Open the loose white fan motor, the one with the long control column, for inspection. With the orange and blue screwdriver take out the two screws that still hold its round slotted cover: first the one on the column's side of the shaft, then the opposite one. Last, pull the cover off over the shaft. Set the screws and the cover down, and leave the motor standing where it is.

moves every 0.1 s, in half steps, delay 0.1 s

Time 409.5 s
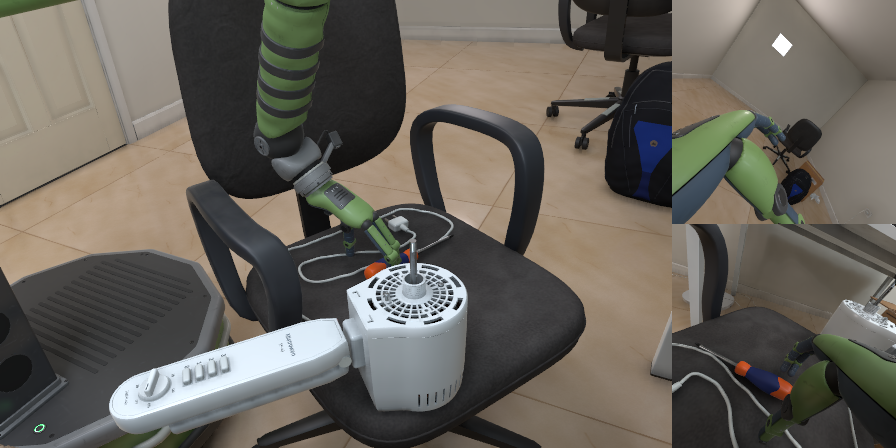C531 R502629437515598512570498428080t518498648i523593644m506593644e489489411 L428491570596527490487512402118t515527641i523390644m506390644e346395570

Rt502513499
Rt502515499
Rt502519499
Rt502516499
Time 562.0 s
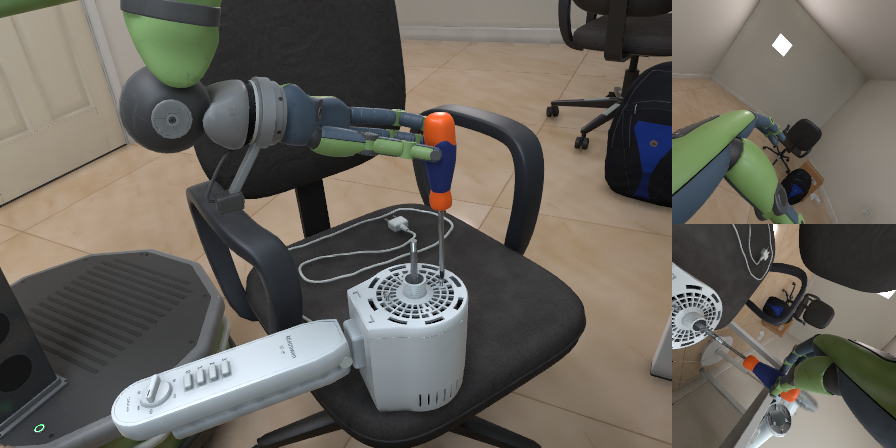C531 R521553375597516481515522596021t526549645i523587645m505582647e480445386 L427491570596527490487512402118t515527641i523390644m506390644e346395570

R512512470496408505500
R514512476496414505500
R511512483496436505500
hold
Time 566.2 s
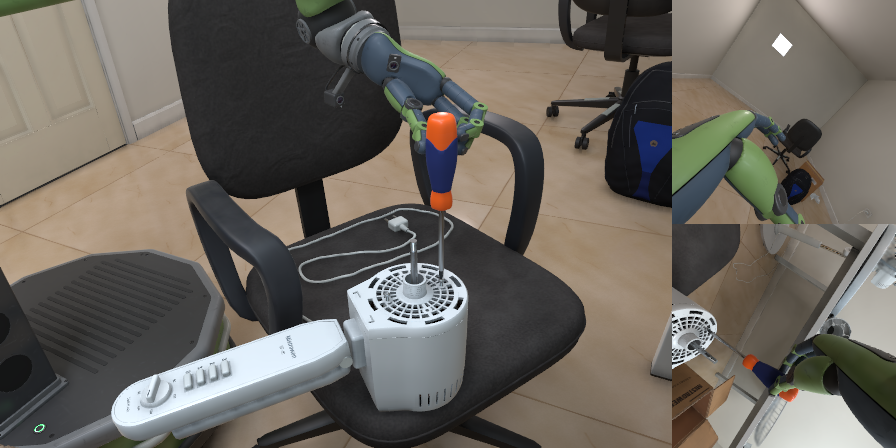C531 R519552383497518402597523501020t527549645i524587645m506582647e489446400 L428491570596527490487512402118t515527641i523390644m506390644e346395570

R491506500499478502500
R491508500499476502500
R490510502502476501500e496504494
R487512498502470501500e493506488
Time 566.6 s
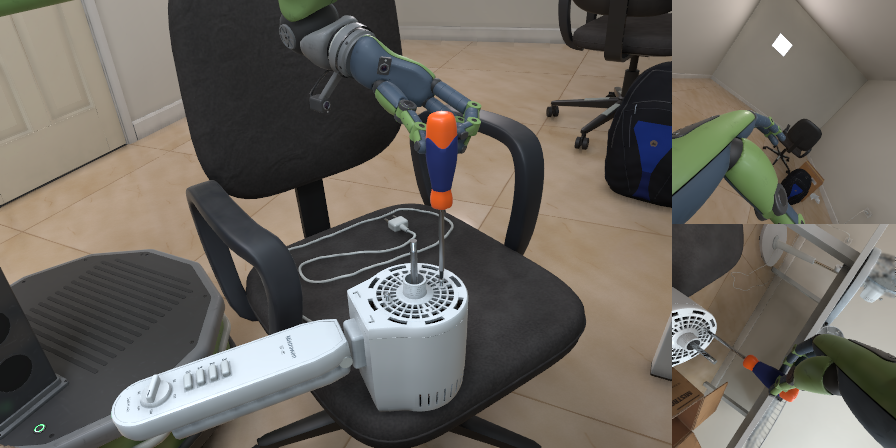C531 R519553383508517402597523512020t526549645i523587645m505582647e489446401 L427491570596527490487512402118t515527641i523390644m506390644e346395570

R483512494501460503500e490504484
R480512486501442503500e486494478
R477512478501428503500e480492468
R478512472500418504500e477490464
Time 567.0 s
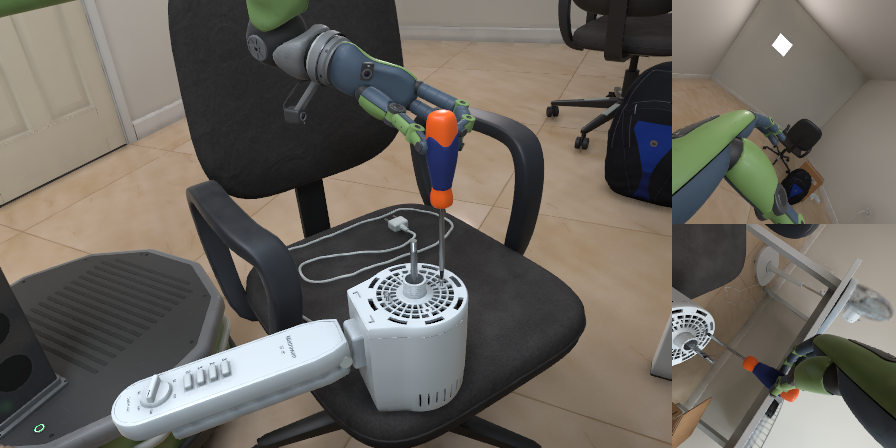C531 R519553382531516406592522534021t525549645i523587645m505582647e488446398 L427492570596527490487512402118t515527641i523390644m506390644e346395570

R477510469500412504500e476492464
R480510468500410504500e476494464
R485510466499410506500e476496466
R488510465499410506500
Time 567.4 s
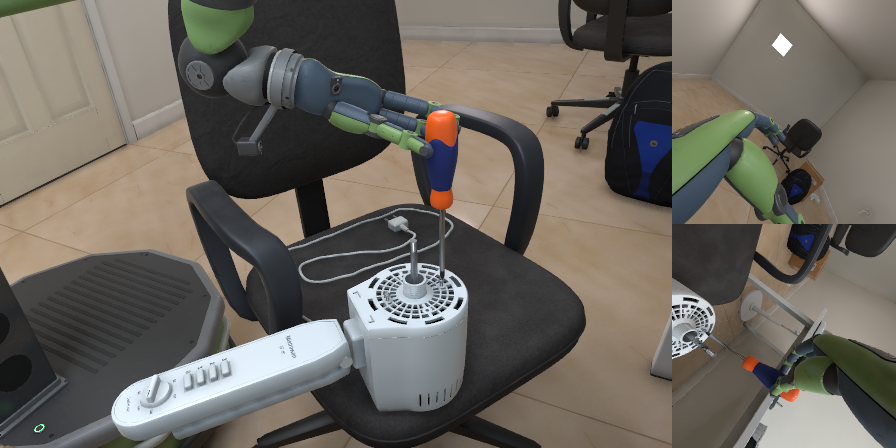C531 R519553379569516429567522571021t525549645i523587645m505583647e485444393 L427492570596527490487512402118t515527641i523390644m506390644e346395570

R493510465499408506500
R497510465497408505500
R501510465497408505500
R505510467497408505500
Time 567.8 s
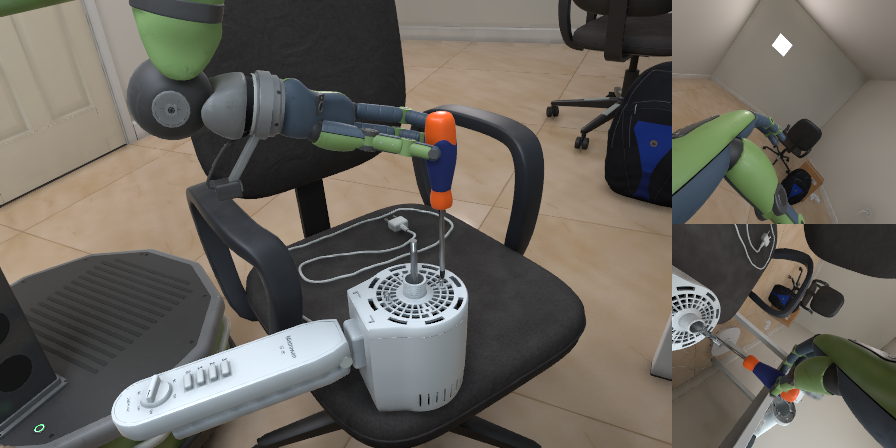C531 R521553376594516469527522594021t525549645i523587645m505582647e481445388 L427491570596527490487512402118t515527641i523390644m506390644e346395570

R509510469497408505500
R511512472496408505500
R514512476496412505500e486568482
R509512482496436505500e486554482
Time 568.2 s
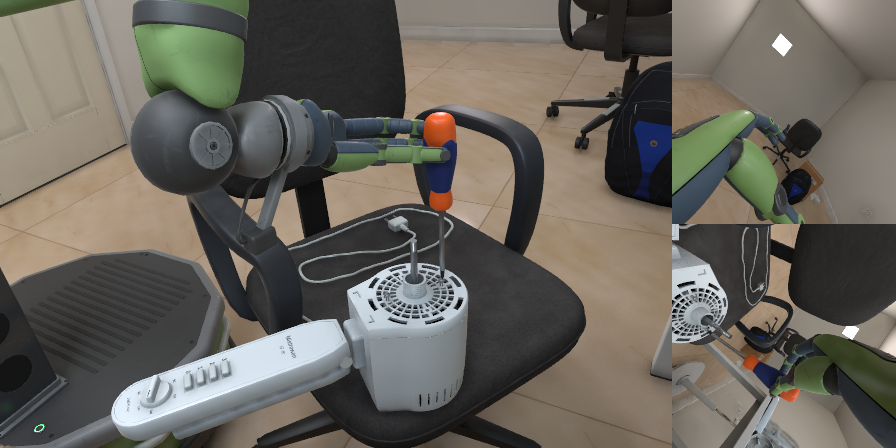C531 R523553374598516511486522596021t526549645i522587645m505582647e480452386 L427491570596527490487512402118t515527641i523390644m506390644e346395570

R503512490496462503500
hold
hold
hold
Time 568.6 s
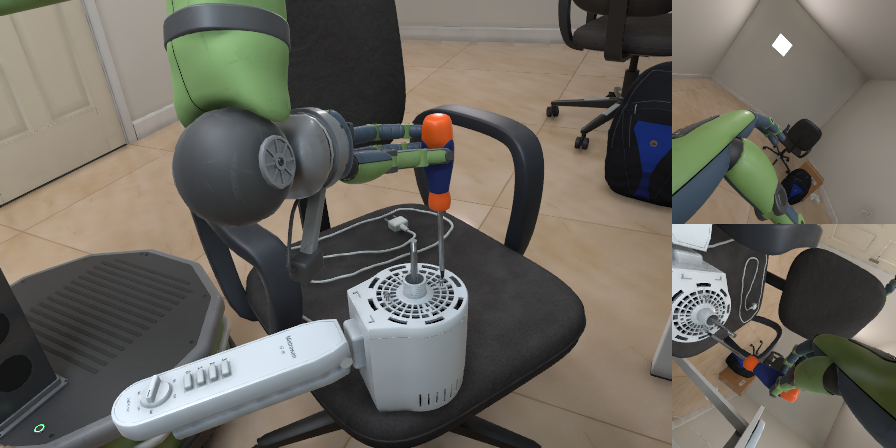C531 R524553373591516537460522589021t525549645i522587645m505582647e478458383 L427491570596527490487512402118t515527641i523390644m506390644e346395570

hold
R499508502495502502500
R500504504495506502500
R501500507496512500500
R501496507496514500500
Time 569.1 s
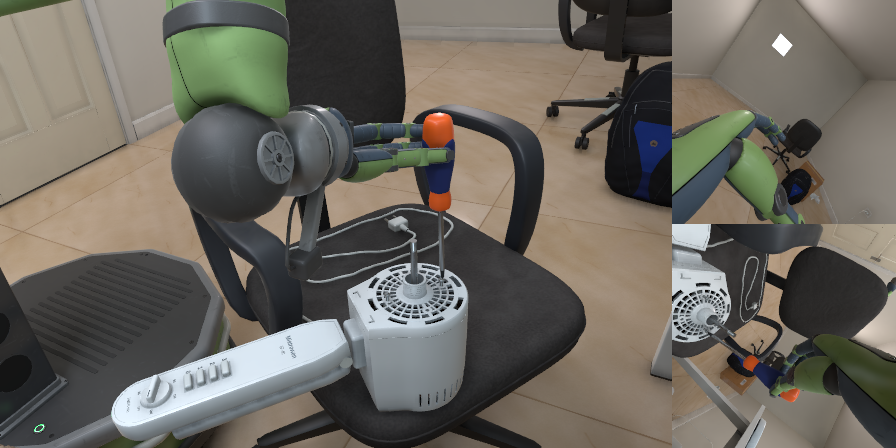C531 R524553373592517535462522590021t526549645i522587645m505582647e478457383 L427491570596527490487512402118t515527641i523390644m506390644e346395570

R499490506
R500484504497510501500
R494482508498530499500
R486484515498558499500
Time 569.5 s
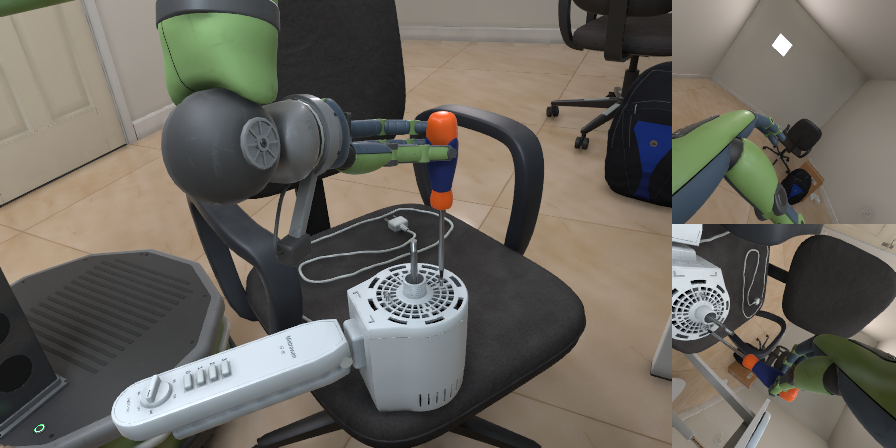C531 R525552374594518528468523592020t527549645i524587645m506582647e479453384 L428491569596527490487512402118t515527641i523390644m506390644e346395570

R481490524498588499500
R478494532500606500500
R481498535502612501500
R482500536502610501500e507462517
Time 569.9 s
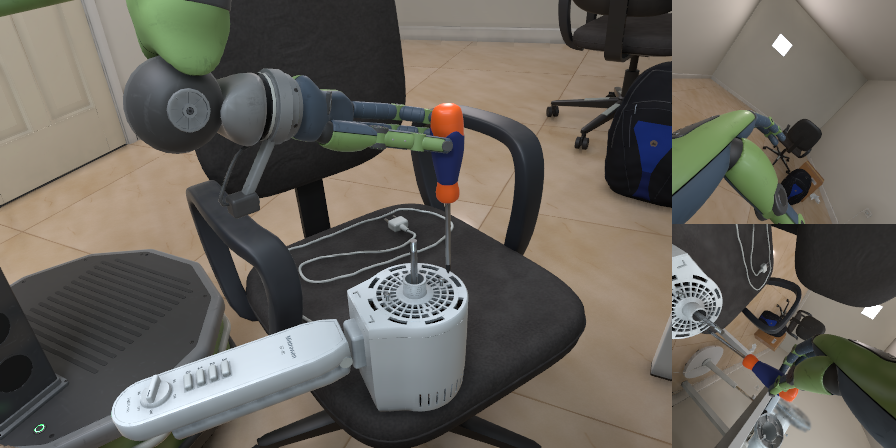C531 R523550375597517483513524596020t527549645i524587645m506582647e480443386 L427491570596527490487512402118t515527641i523390644m506390644e346395570

R487500536501606503500e509480518
R492500534501602503500e515492523
R496500531501600503500e525504535
R500500531500598500500e532514540
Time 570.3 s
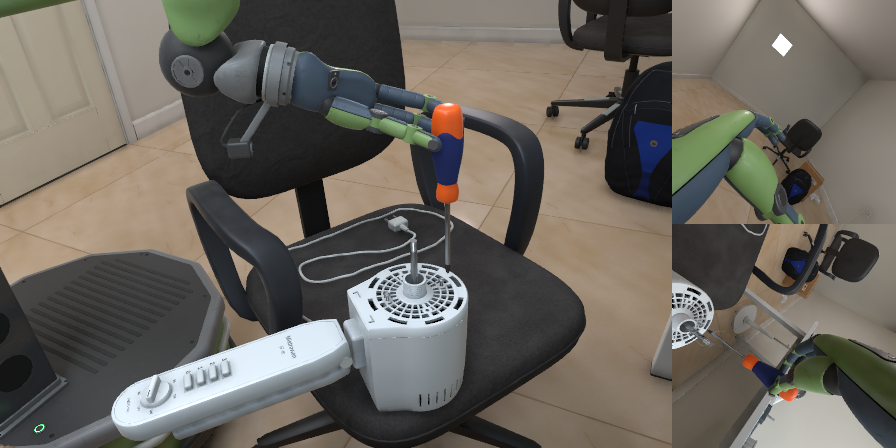C531 R521550378571517432564523573020t527549645i524587645m506582647e481439389 L428491570596527490487512402118t515527641i523390644m506390644e346395570

R507498530500600500500e533520543
R510498529500600500500e533524543
R515500528500600500500e530534539
R517502524500594500500e527540536
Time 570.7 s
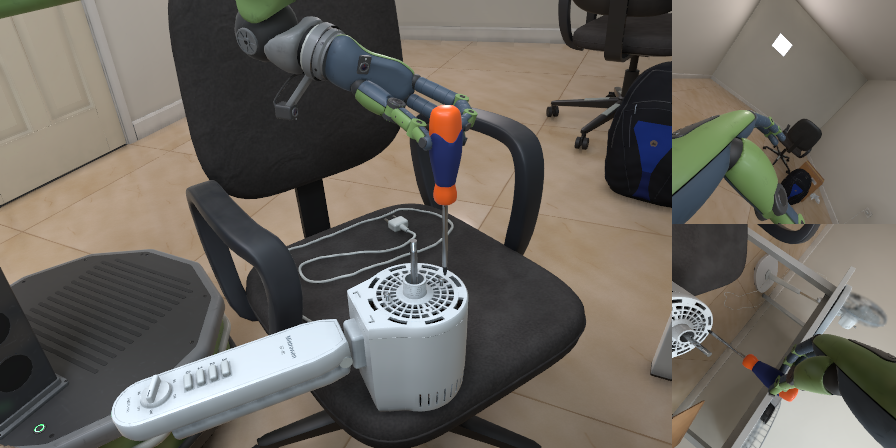C531 R520550380526517405592524530020t527549645i524587645m506582647e486441396 L428491570596527490487512402118t515527641i523390644m506390644e346395570

R512506517500566500500
R505506509501534498500
R496506503501508498500
R496504498501494498500
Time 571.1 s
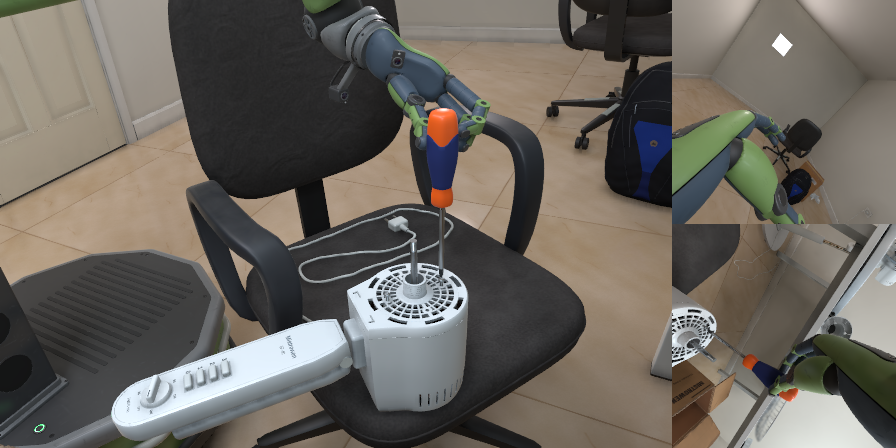C531 R519551383493517402597524497020t527549645i524587645m506582647e489446400 L428491570596527490487512402118t515527641i523390644m506390644e346395570

R496504498
R498504499
hold
hold
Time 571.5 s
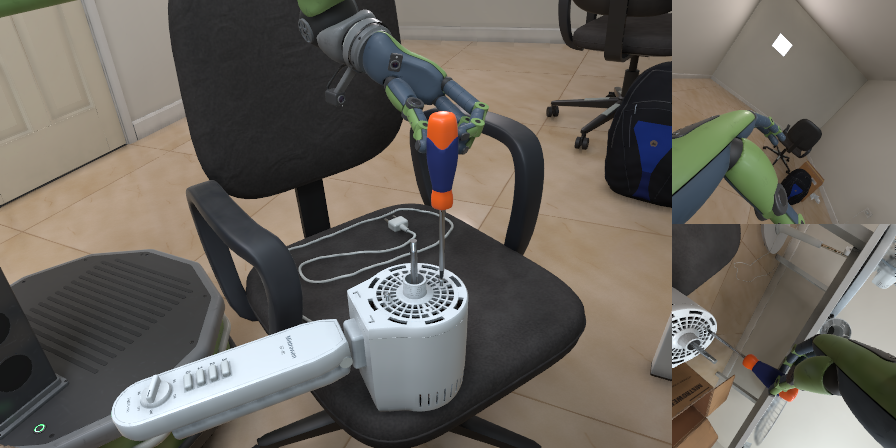C531 R519552383496518402597523500020t527549645i524587645m506582647e489447400 L427491570596527490487512402118t515527641i523390644m506390644e346395570

R496502500500494500500
R494502499502488501500
R492504498502482501500
R490506497502478501500
R490508497502478501500
